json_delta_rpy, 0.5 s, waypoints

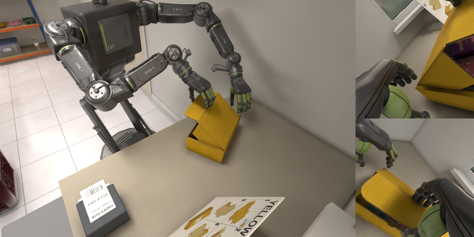R 559 29 981, 12 2 -99, 97 21 12, 56, tips 15 11 124, 20 82 125, 4 83 125, -13 82 122, -28 85 110. L 658 191 899, 20 -20 -96, -73 63 -28, 66, tips 15 -6 124, 21 -88 125, 4 -88 125, -13 -88 122, -27 -90 109. Base. Camera 872 -531 1460, -46 58 -67, 79 62 0

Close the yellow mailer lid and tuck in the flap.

{"right": {"position": {"x": -0.5, "y": -1.0, "z": -2.3}, "rotation": {"roll": -0.2, "pitch": 0.8, "yaw": 0.1}, "grip": 0.43, "thumb": {"thumb_x": 0.2, "thumb_y": 5.4, "thumb_z": -0.5}, "index": {"index_x": 1.0, "index_y": -1.9, "index_z": 1.2}, "middle": {"middle_x": 0.4, "middle_y": -1.2, "middle_z": 0.2}, "ring": {"ring_x": 0.0, "ring_y": 0.2, "ring_z": 0.0}}, "left": {"position": {"x": -7.6, "y": -47.1, "z": -47.6}, "rotation": {"roll": 4.6, "pitch": 4.5, "yaw": 0.2}, "grip": 0.58, "thumb": {"thumb_x": 0.0, "thumb_y": 0.1, "thumb_z": 0.0}, "index": {"index_x": 0.3, "index_y": 1.9, "index_z": -0.1}, "middle": {"middle_x": 0.0, "middle_y": 0.0, "middle_z": 0.7}, "ring": {"ring_x": 0.0, "ring_y": -0.2, "ring_z": 0.0}, "little": {"little_x": 0.1, "little_y": -0.2, "little_z": 0.5}}, "base": {"forward": 0.5, "left": 0.0, "turn_left": 0.0}}
